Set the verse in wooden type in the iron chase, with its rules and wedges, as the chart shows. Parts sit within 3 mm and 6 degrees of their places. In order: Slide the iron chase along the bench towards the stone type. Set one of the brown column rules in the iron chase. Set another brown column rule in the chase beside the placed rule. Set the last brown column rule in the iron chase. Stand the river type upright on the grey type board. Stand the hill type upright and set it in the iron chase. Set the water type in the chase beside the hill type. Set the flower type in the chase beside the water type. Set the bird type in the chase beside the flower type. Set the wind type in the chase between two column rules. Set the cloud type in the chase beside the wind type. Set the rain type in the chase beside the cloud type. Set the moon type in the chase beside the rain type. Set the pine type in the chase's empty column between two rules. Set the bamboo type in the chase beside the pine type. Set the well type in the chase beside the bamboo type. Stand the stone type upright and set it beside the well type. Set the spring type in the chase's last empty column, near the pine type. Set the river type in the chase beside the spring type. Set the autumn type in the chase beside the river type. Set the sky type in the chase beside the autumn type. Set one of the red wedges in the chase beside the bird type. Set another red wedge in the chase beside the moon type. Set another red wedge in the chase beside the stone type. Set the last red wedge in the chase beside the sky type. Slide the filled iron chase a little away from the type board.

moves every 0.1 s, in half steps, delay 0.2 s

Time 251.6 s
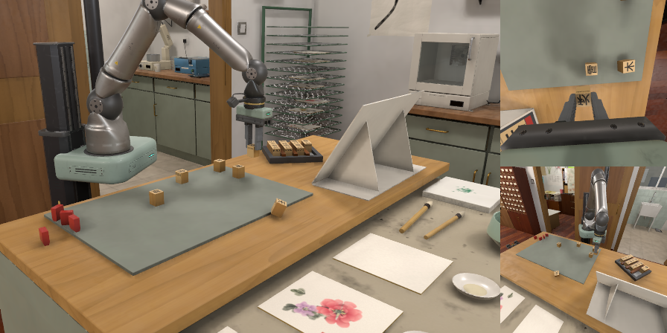C518 R510596590500600500424500565027e436489609

R576500591500462498500
R576500591500464500500
R577500589500464500500
R577500589502462498500
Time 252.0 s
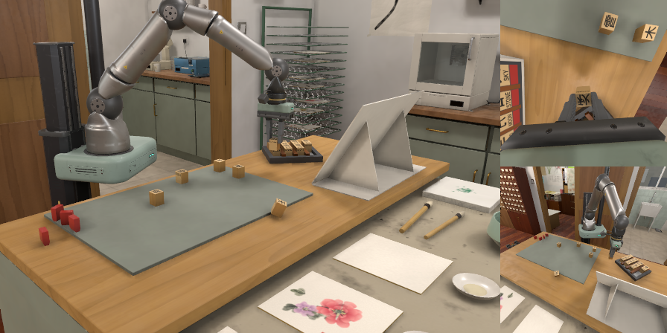C518 R527596610500600499408500539027e447497614

R577500589502462498500
R577500589500464500500
R575502587500464500500
R562502570500470498500
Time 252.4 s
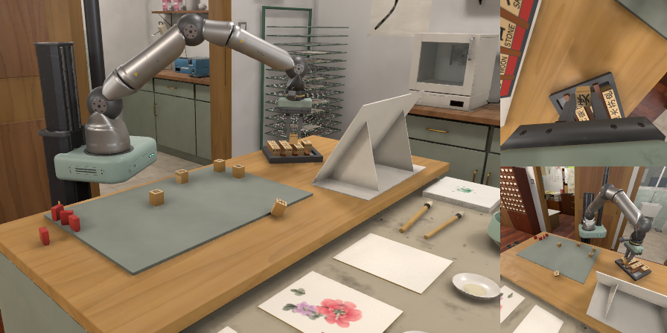C518 R545596630500600500401500511027e459510621

R546504552500478498500
R527518530500488498500
R513536513
R504536502500498498500
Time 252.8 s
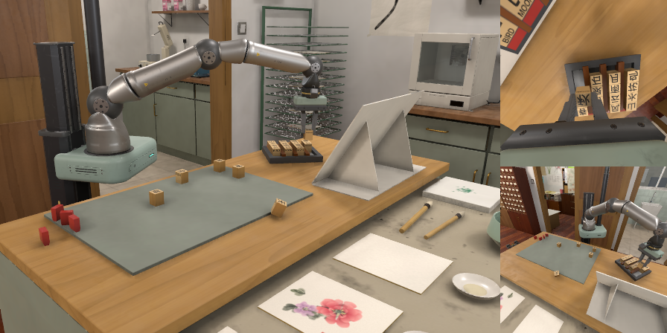C518 R559597645499600500401499488027e470529629

R500528500
R500516500
hold
hold
